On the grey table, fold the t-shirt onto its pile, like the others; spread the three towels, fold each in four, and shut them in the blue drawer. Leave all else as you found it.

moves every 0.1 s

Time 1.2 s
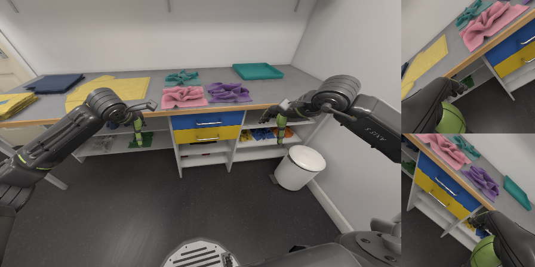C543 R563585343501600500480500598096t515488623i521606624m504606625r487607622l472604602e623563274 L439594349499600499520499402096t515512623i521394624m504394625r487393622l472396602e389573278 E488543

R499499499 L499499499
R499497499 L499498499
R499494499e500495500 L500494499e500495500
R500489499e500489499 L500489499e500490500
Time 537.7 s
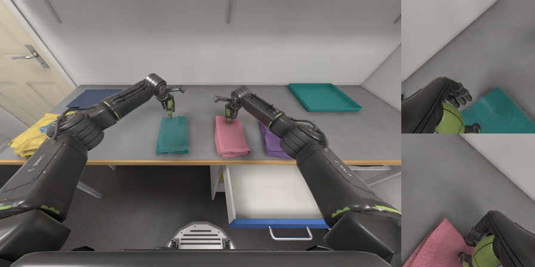C549 R538634393499599483503517599004t515527624i519544623m504548623r487547622l472549610e571577308 L459620391500599486500486401045t515483624i521424626m504423626r488423621l472421609e417566308 E500549

Ri499479488m501489495
Rt506544479m502489495
Rt506544478m501488494
Rt506545478
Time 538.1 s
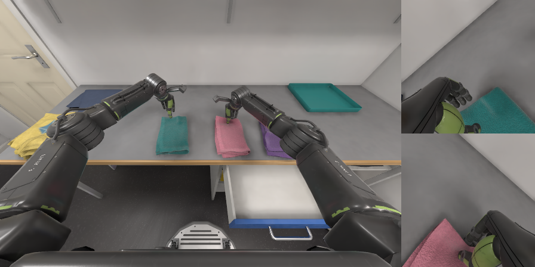C549 R538634393499599483503517599002t515528624i520544623m505546624r487547622l472549610e571577308 L459620391500599486500486401045t515483624i521424626m504423626r488423621l472421609e417566308 E500549

Rt506546477
hold
R501501499
hold
R501501499
hold
R501500499
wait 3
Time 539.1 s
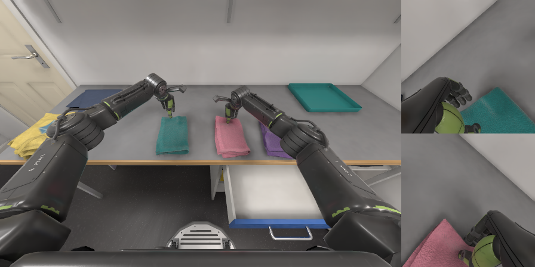C549 R538634393499599484503517599001t515529624i520545624m503546624r487548622l472549610e571577308 L459620391500599486500486401045t515483624i521424626m504423626r488423621l472421609e417566308 E500549

R501500499
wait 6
Ri497478487
hold
Rt506546476
hold
hold
hold
R501497498
R501494498501501500500
R501491497502500500500
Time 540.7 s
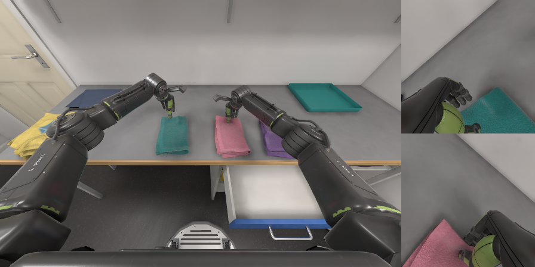C549 R538633392499599484504516599001t515530624i521545624m503546624r487548622l472549610e572576307 L459620391500599486500486401045t515483624i521424626m504423626r488423621l472421609e417566308 E500549

R500489496502500500500
R500489496502500500500
R500489497
R500489497501500500500
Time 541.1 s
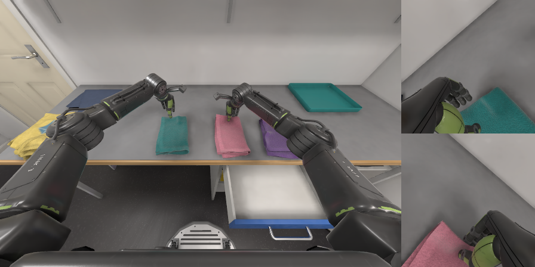C549 R538628391500599487503513599001t515530624i521545624m504546624r487548622l472549610e575576306 L459620390500599486500486401045t515483624i521424626m504423626r488423621l472421609e416566308 E500549

R500491497
R500494498501500500500
hold
hold
hold
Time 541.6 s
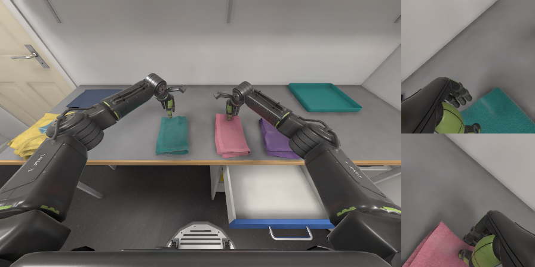C549 R538627391500599488503512599001t515530624i521546624m504546624r487548622l472549610e577575306 L459620391500599486500486401045t515483624i521424626m504423626r488423621l472421609e417566308 E500549

L501506502
L501513506
L502517507500499500500
L502517506
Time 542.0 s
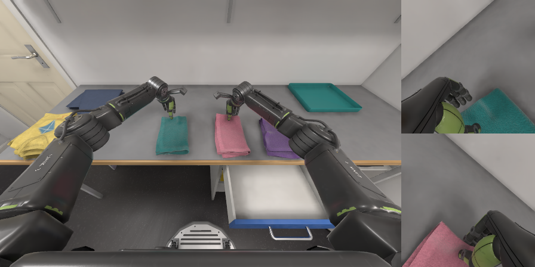C549 R538627391500599488503512599001t515530624i521546624m504546624r487548622l472549610e577575306 L459625393500599486501486401045t515483624i521424626m504423626r488423621l472421609e420568309 E500549

L501516504500499500500
L500514501
L500512499
L500510499500500500500
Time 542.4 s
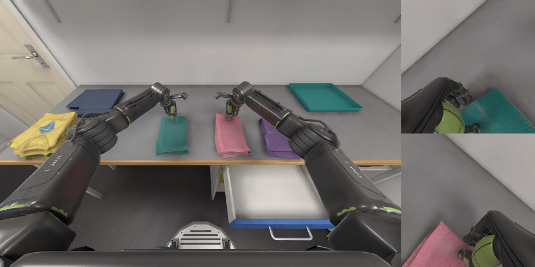C549 R538627391500599488503512599001t515530624i521546624m504546624r487548622l472549610e577575306 L459632394500599486502485401045t515483624i521424626m504423626r488423621l472421609e424571309 E500549

L500508499
L500506499
L500504498
L500503498
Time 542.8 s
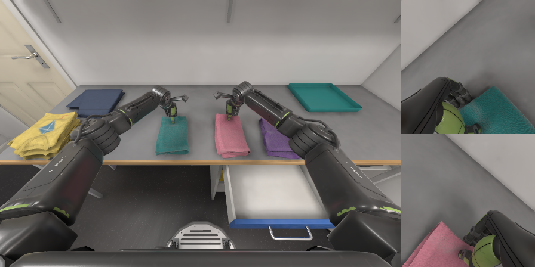C549 R538627391500599488503512599001t515530624i521546624m504546624r487548622l472549610e577575306 L459635395500599485502485401045t515483624i521424626m504423626r488423621l472421609e425573309 E500549

hold
hold
R500499499 Lt500495500i500506500m500506500r500505500l500505500
hold
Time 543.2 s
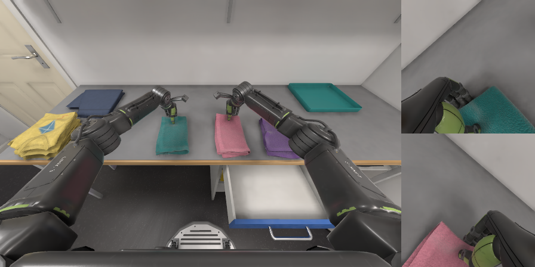C549 R538627391500599488503512599001t515530624i521546624m504546624r487548622l472549610e577575306 L459635395500599485502485401042t515483624i521427626m504426626r488425621l472424609e425573309 E500549

Li500507500m500506500r500505500l500505500
Lt500495500i500507500m500506500r500505500l500505500
Lt500494500i500507500m500506500r500505500l500505500
Li500507500m500506500r500505500l500505500
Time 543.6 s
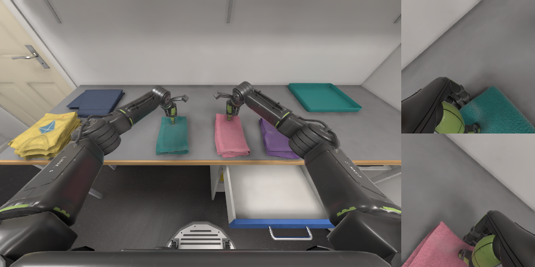C549 R538627391500599488503512599001t515530624i521546624m504546624r487548622l472549610e577575307 L459635395500599485502485401033t515482625i521435626m504434626r488432621l472430609e425573309 E500549

Lt500499499i500507499m500506499r500505500l500505500
Li500507499m500506499r500505500l500505500
Li500506500m500506500r500505500l500505500
Lt500498500i500504500m500505500r500505500l500505500
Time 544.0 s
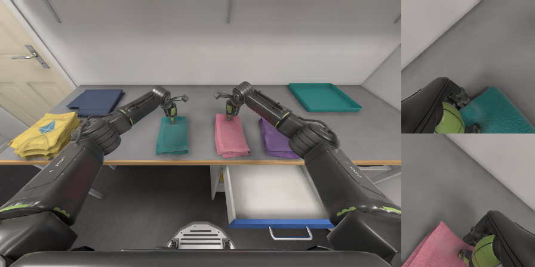C549 R538627391500599488503512599001t515530624i521546624m504546624r487548622l472549610e576575306 L459635395500599485502485401027t515483624i521443626m504441626r488438621l472436609e426573309 E500549

Li500505500m500505500r500505500l501505500
Li500506500m500506500r500505500l501505500
Lm500505500r500505500l500505500
Li500507499m500506500r500505500l500505500
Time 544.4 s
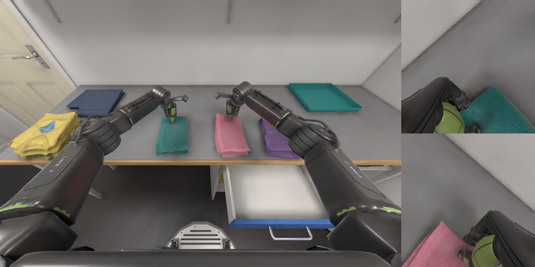C549 R538627391500599488503512599001t515530624i521546624m504546624r487548622l472549610e577575306 L459635395500599485502485401022t515483624i521448626m504446626r488444622l472442609e425573309 E500549

Li500506498m500507499r500505500l500505500
Lm501507499r500505500l500505500
Lt502477496i499509496m501506497r500507500l500506500
Lt504460488i498515492m501509494l500505500
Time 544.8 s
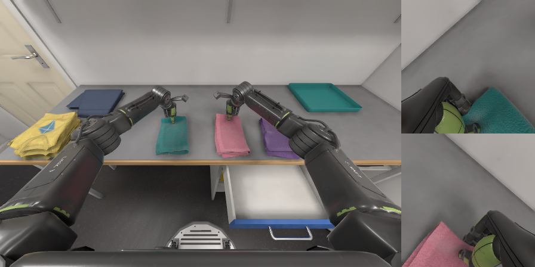C549 R538627391500599488503512599001t515530624i521546624m504546624r487548622l472549610e577575306 L459635395500599485502485401010t514480624i521457623m504453625r488451622l472449609e425573309 E500549

Lt506449478i497520488m501512492
Lt506452478m501511494
Lt506454478
Lt506454478m501511494
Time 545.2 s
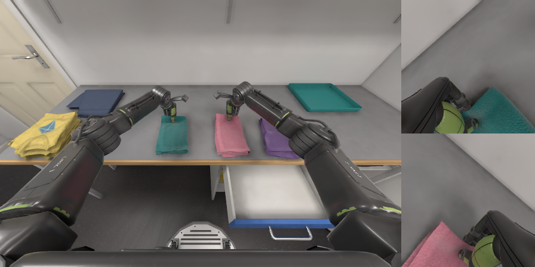C549 R538627391500599488503512599001t515530624i521546624m504546624r487548622l472549610e576575307 L459635395500599485502485401005t515474624i521455624m505454624r488453622l472451609e425573309 E500549

Lt506453478
Lt506453477
Lm501512493
L499502499t506453477
hold
L499501499
hold
L499501500
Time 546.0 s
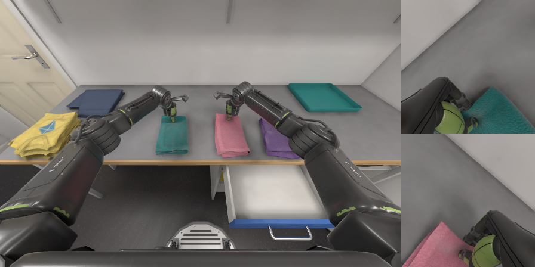C549 R538627391500599488503512599001t515530624i521546624m504546624r487548622l472549610e576575307 L459635395500599485502485401004t515473624i521454624m504453625r488453622l472451609e425573309 E500549

hold
hold
L499500499
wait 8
R500495497 L500497498
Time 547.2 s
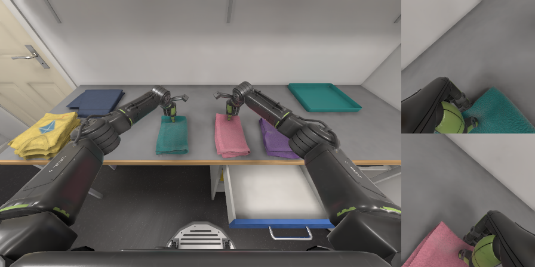C549 R538627391500599488503512599001t515530624i521546624m504546624r487548622l472549610e576575307 L459634395500599485502485401004t515472624i521454624m504453625r488453622l472451609e425573309 E500549

R500491496501500500500 L500493496501500500500
R500489495502500500500 L499489495502500500500
R499488493502500500500 L499487495502500500500
R500487493502500500500e508494499 L500486495502500500500
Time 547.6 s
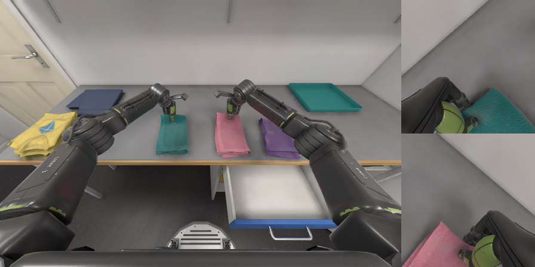C549 R538622389500600491503509599001t515530624i521546624m504546624r487548622l472549610e580575305 L459630393500599488502488401003t515472624i521454624m504453625r488453622l472451609e421572308 E500549

R500487493502500500500 L500486495502500500500
R500488494 L500487495
R500490495501500500500 L500489497501500500500
R500494497 L500493498
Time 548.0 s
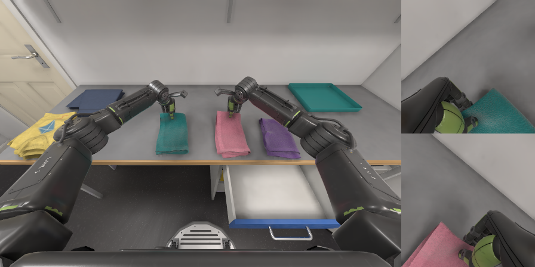C549 R538618387500600493503507600001t515530624i521546624m504546624r487548622l472549610e583572305 L459626392500599490502490401003t515471624i521454624m504453625r488453622l472451609e418570308 E500549

hold
hold
hold
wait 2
R500494496 L500493496e498494500
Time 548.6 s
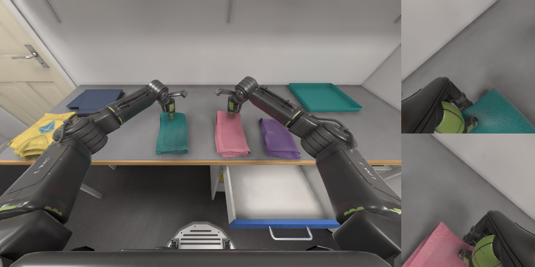C549 R538618387500600493503507600001t515530624i521546624m504546624r487548622l472549610e583572304 L459625392500599490502489401003t515471624i521454624m504453625r488453622l472451609e418570307 E500549

R500489493501500500500 L500487492501500500500
R500486491 L500483490
R500486491 L500483490501500500500
R500485491 L500482490
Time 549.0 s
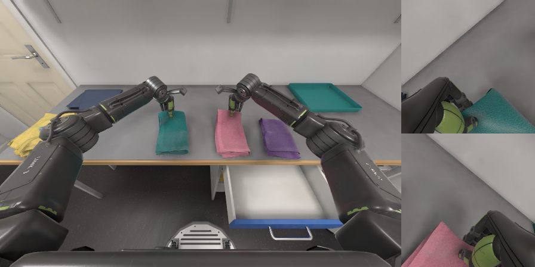C549 R538613384500600494503506600001t515530624i521546624m504546624r487548622l472549610e586571304 L459619388500600491502491400003t515471624i521454624m504453625r488453622l472451609e413567306 E500549

R500485490501500500500 L500482489501500500500
R500484489 L500481489
R500483489 L500481488501500500500
R500482488501500500500 L500480487
